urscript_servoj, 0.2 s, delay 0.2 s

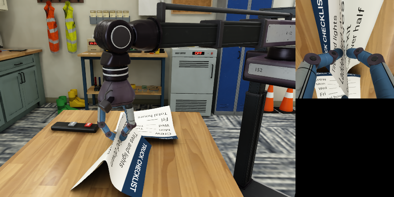R joints 9 191 190 -2 -92 71, 853 -134 995, -3 -3 -100, 17 -99 2, 74, tips 0 -12 147, 10 6 147, -96 56 128. Torso joints 761. Camera 1148 289 1260, -65 -69 -31, -73 68 1
servoj([0.1555, 0.191, 0.190, -0.0312, -1.5978, 1.2447])
rq_move(122)
set_thumb([0.000, -0.012, 0.147])
set_index([0.010, 0.006, 0.147])
set_middle([-0.096, 0.056, 0.128])
set_torso([0.761])

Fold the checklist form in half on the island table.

servoj([0.1560, 0.191, 0.190, -0.0295, -1.5964, 1.2443])
set_thumb([0.000, -0.013, 0.147])
set_index([0.011, 0.006, 0.147])
set_middle([-0.097, 0.055, 0.128])
set_torso([0.794])
